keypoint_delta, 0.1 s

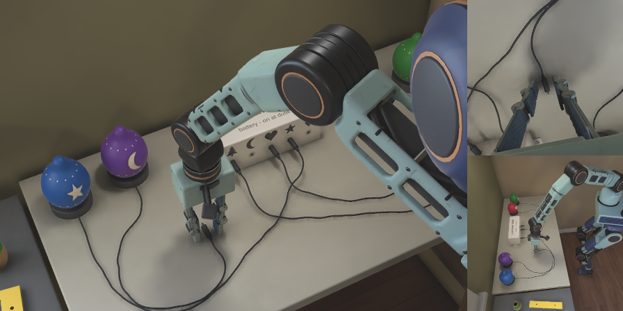R -87 1110 827, -2 100 6, -91 1 -41, 32. Base. Camera 1133, -2 74 67, 100 3 0

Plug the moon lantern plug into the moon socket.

R500502499501501501501501501
